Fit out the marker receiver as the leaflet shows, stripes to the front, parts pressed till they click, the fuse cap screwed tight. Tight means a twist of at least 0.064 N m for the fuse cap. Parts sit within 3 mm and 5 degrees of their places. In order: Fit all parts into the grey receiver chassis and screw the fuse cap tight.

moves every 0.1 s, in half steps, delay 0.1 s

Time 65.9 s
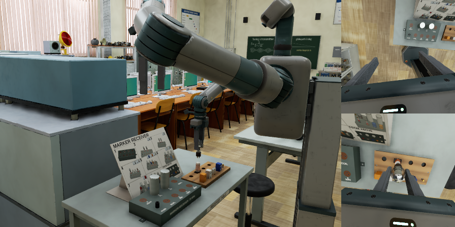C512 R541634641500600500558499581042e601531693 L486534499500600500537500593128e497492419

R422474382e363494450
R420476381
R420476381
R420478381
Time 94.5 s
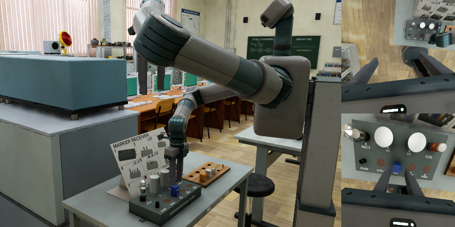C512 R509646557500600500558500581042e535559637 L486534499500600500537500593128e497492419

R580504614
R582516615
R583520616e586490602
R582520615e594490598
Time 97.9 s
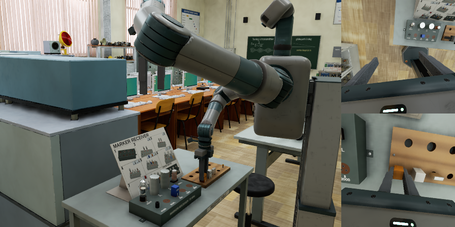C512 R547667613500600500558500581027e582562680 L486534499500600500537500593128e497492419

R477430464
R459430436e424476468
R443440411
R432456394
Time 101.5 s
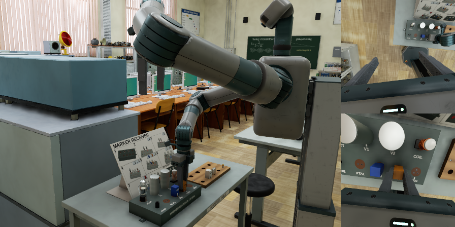C512 R517658568500600500558500581027e543567646 L486534499500600500537500593128e497492419

hold
R502496501500500500515
hold
R502498501
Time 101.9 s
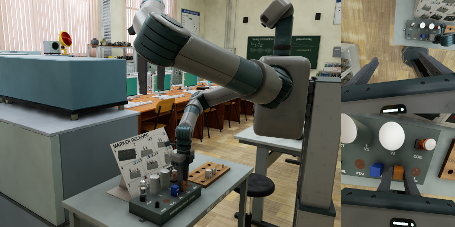C512 R517658568500600500558500581042e543567646 L486534499500600500537500593128e497492419

R504502501
R504494501
R504474501e492480504
R504446506
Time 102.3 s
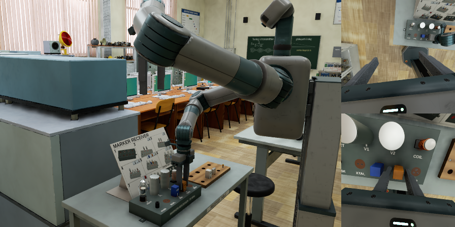C512 R517658568500600500558500581042e543567646 L486534499500600500537500593128e497492419

R510418512
R526414535
R546434566
R566466592
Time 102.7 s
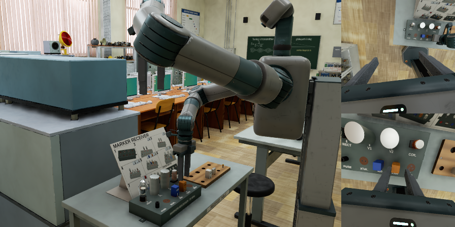C512 R519645571500600500558500581042e543559649 L486534499500600500537500593128e497492419

R575492608
R580508612
R580516612
R581518610
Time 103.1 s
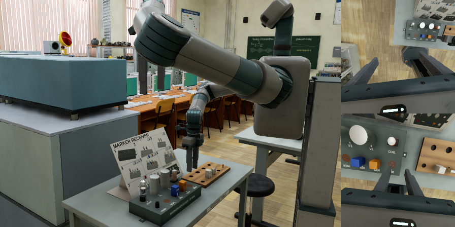C512 R531644589500600500558500581042e555555665 L486534499500600500537500593128e497492419

R581520610e615482582
R580520612e619476577
R580520612
R576520606
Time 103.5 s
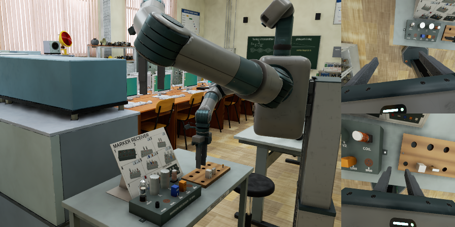C512 R542647605500600500558500581042e574553680 L486534499500600500537500593128e497492419

R571518598
R555522576
R535528549
R519528524
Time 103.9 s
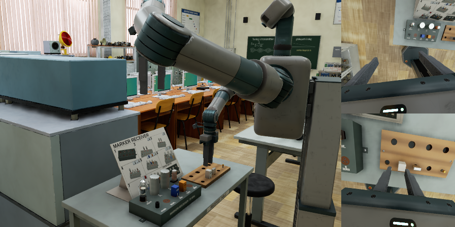C512 R555651623500600500558500581042e595550689 L486534499500600500537500593128e497492419

hold
hold
hold
R503500499
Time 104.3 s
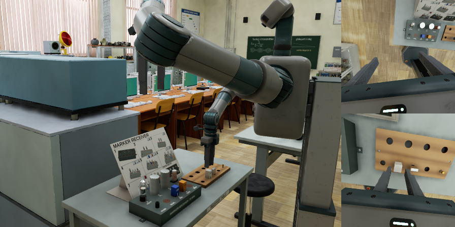C512 R556654625500600500558500581042e598551690 L486534499500600500537500593128e497492419

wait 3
R501498498
hold
R501498498
hold
hold
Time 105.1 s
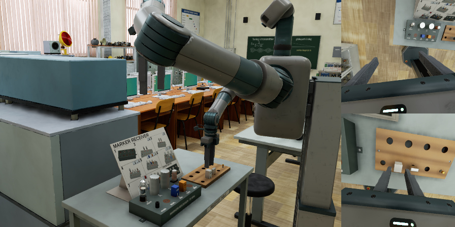C512 R556654625500600500558500581042e598551690 L486534499500600500537500593128e497492419

R502514501
R502532501
R503552499
R503562499
R501556498e486530486
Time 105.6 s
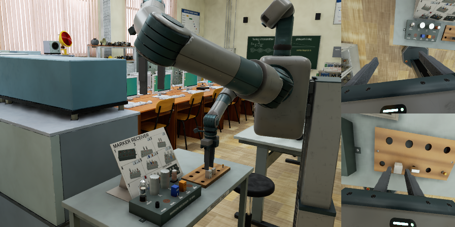C512 R556659625500600500558500581042e597553689 L486534499500600500537500593128e497492419

R502544501e488518491
R502526501
hold
hold
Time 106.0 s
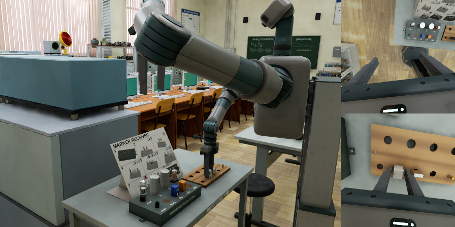C512 R556667625500600500558500581042e596557687 L486534499500600500537500593128e497492419

hold
R501498498
hold
R501498498500500500473
hold
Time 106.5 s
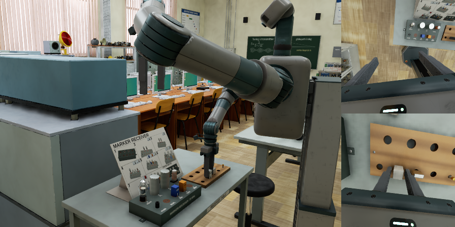C512 R556667625500600500558500581040e595558687 L486534499500600500537500593128e497492419

hold
hold
R502488501
R501470498
R489454483
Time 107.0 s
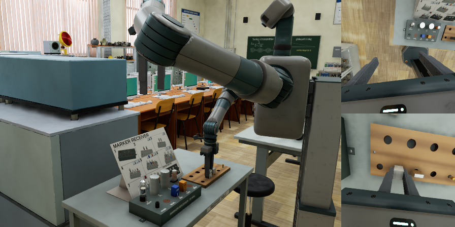C512 R556667625500600500558500581027e595557687 L486534499500600500537500593128e497492419

R470450453
R452454423
R436458402
R429462391e379514441
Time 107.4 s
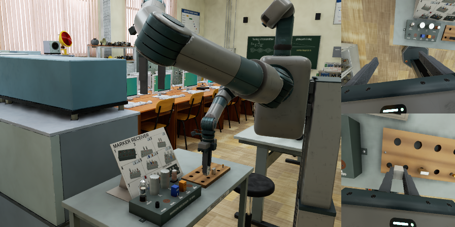C512 R552660619500600500558500581027e590556686 L486534499500600500537500593128e497492419

R426464388e378514432
R427464386e378508426
R428462387
R431464392
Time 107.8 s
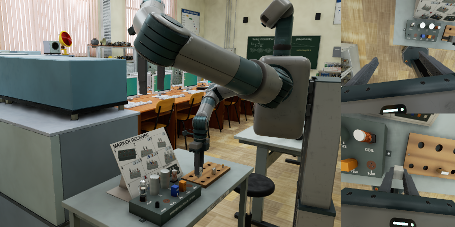C512 R538653599500600500558499581027e570559675 L486534499500600500537500593128e497492419

R436468400
R448484421
R467504450
R485516476
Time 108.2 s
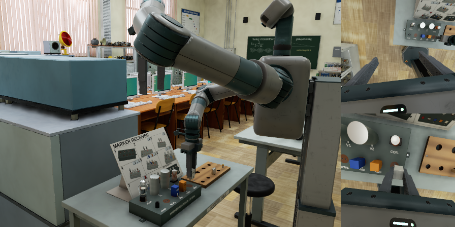C512 R527649583501600501558499581027e553560662 L486534499500600500537500593128e497492419

R498514493
hold
hold
R502500501
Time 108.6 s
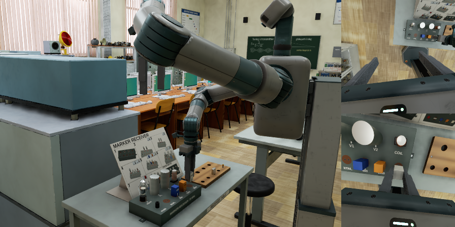C512 R526651581500600500558500581027e551562659 L486534499500600500537500593128e497492419

hold
R502502501
R504510501
R504522501
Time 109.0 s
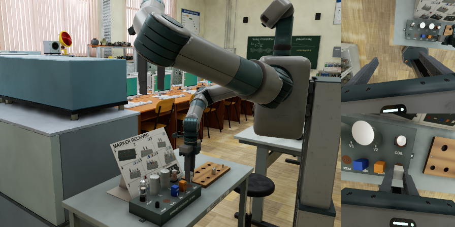C512 R526652581500600500558500581027e551562658 L486534499500600500537500593128e497492419

R504528501
R502530501
R502528501
R502528501
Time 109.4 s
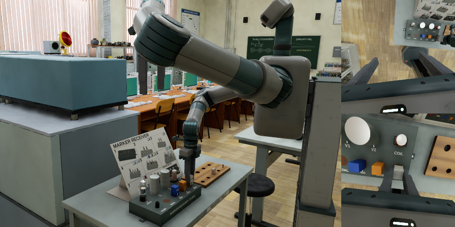C512 R526656581501600500558499581027e552564658 L486534499500600500537500593128e497492419

R502526501
R502528501
R502528501
R502526501
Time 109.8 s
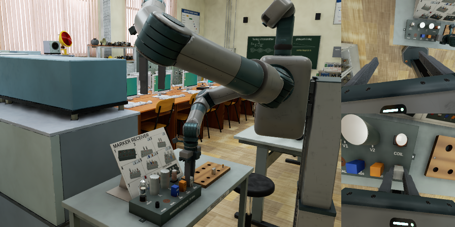C512 R526658581500600500558500581027e553566657 L486534499500600500537500593128e497492419

R502512501
R502498501
R502496501
hold
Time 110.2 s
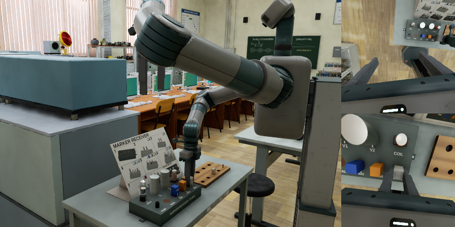C512 R526658581500600500558500581027e553566657 L486534499500600500537500593128e497493419

hold
hold
hold
hold
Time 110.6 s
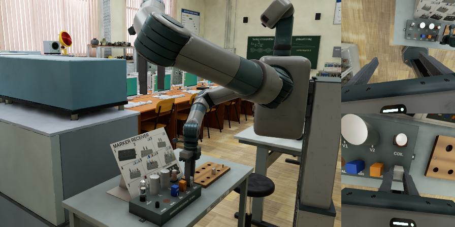C512 R526658581500600500558500581027e553566658 L486534499500600500537500593128e497492419

R500496500500500500514
R500498500
R502500501
R504500501
R504482501
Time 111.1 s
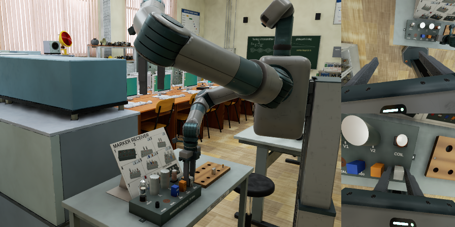C512 R526658581500600500558500581041e553566657 L486534499500600500537500593128e497492419

R504460501
R504428501
R509410510
R529420538e520444545
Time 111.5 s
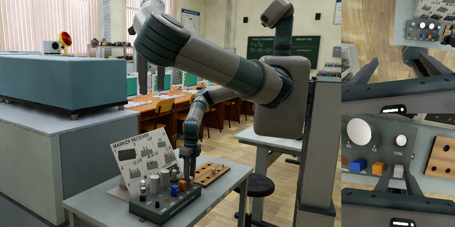C512 R526653581500600500558500581041e552563658 L486534499500600500537500593128e497492419

R551448570e553452570
R569482596e582468583
R578504607e603480586
R581518610e614486584
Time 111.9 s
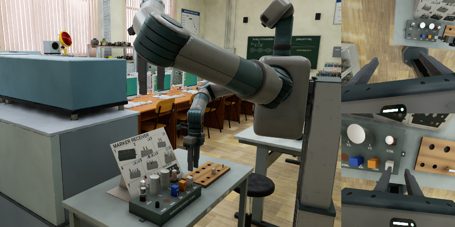C512 R532643590499600500558500581041e559555668 L486534499500600500537500593128e497492419

R581522610e622486579
R581522610e627482572
R579520610
R579522610
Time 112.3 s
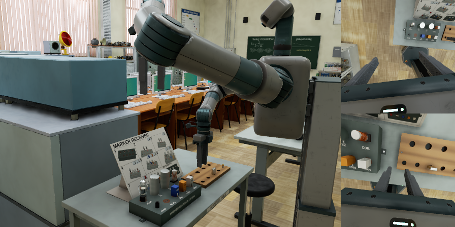C512 R545646609500600500558500581041e579552682 L486534499500600500537500593128e497492419

R579522610
R579522610
R579522610
R579520610
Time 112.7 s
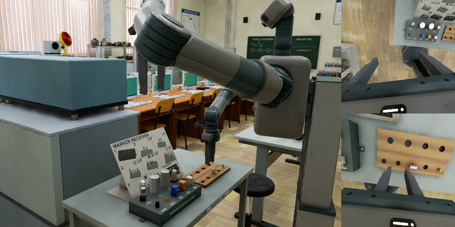C512 R558650627500600500558500581041e602548691 L486534499500600500537500593128e497492419

R582520609e628462517
R579520610e622460510
R578520607
R572520601
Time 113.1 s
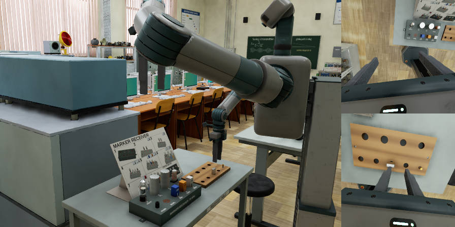C512 R571654646500600500558500581041e625542695 L486534499500600500537500593128e497492419

R564522587
R544528561
R524530532
R511522510
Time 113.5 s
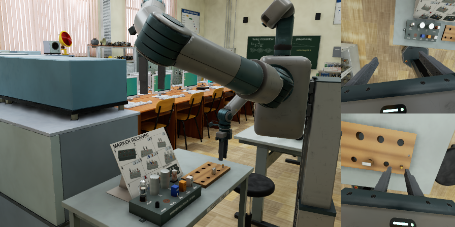C512 R581658661500600500558500581041e640538694 L486534499500600500537500593128e497492419

R504512501
hold
hold
hold
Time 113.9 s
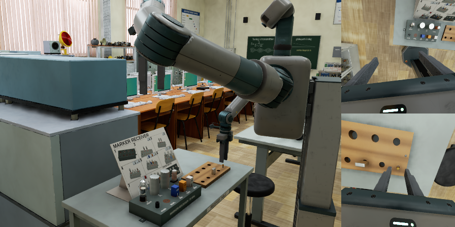C512 R582661663500600500558500581041e640539694 L486534499500600500537500593128e497492419

R501498498
R501508498500500500487
R501526498
R501540498
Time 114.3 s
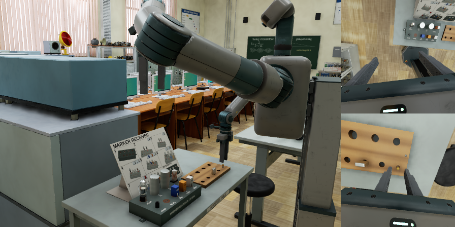C512 R583661663500600500558500581028e640539694 L486534499500600500537500593128e497492419

R501544498
R503536499
hold
R503508499
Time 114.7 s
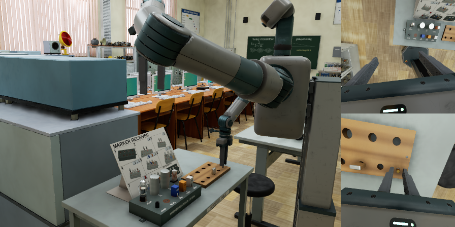C512 R582668663500600500558500581028e636543694 L486534499500600500537500593128e497492419

hold
hold
hold
R501498498500500500472
